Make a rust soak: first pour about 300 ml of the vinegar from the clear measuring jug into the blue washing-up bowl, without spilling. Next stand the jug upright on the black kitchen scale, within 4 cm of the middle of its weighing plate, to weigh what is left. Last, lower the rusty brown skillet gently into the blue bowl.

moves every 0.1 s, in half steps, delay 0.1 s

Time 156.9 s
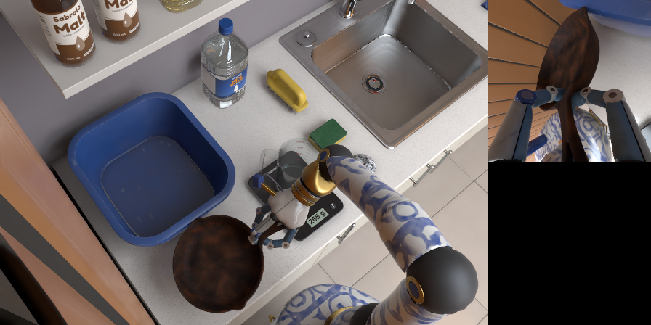C563 R523751333441568457556573540000t500489639i505503627m493502627e584671293

R488406522489518518500t500525466i493489496
R470426538490526516500
R454458552492532515500t500525465i494490498m516490486
R444484558495536511500
R440494559498536510500t500525464i495490499
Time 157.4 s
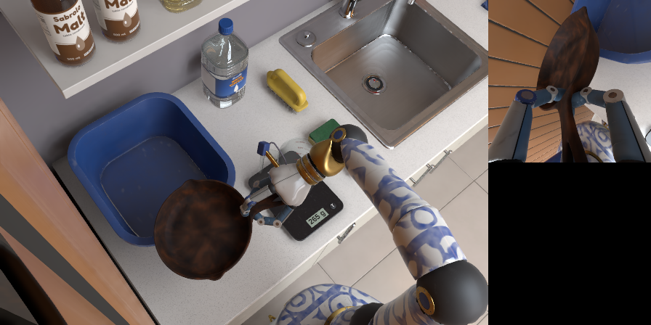C563 R515733342427561469556579524000t500489639i506503627m493502627e587670288

R439498561498536508500i496490500m515489486
R441498561500538508500
R441496561499538510500t500525463i497491501
R441492559499538510500
R440494559502538509500
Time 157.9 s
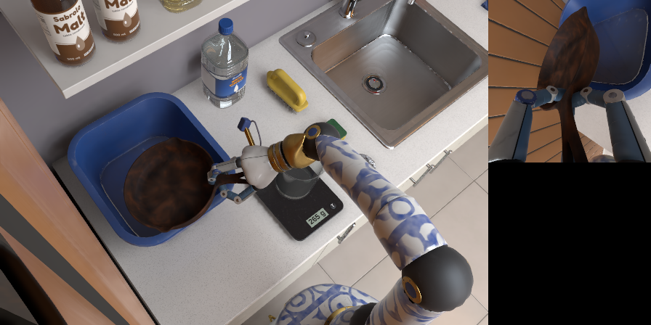C563 R498734360420560494559580503000t500489639i505503627m493502628e582671293

R440494559502536509500i497492502m514488485
R442492557502536509500
R450490551504532509500
R459490541504526509500
R472490530504520509500i497493502m514486485
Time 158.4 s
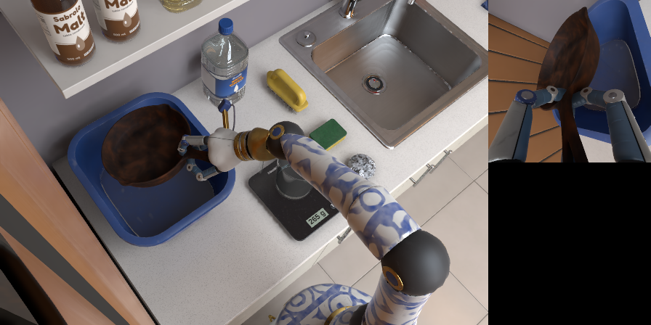C563 R482735376421559519557581485000t500489639i505503627m493503628e576672299

R483490518504514507500
R494490507504506507500
hold
hold
hold
